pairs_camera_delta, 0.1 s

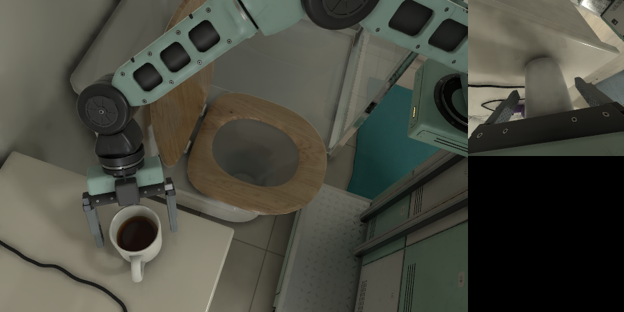R -162 125 648, 6 90 42, 96 -17 22, 110. Camera 1548, 13 -43 -89

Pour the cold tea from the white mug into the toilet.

position x=+1 y=+11 z=+5
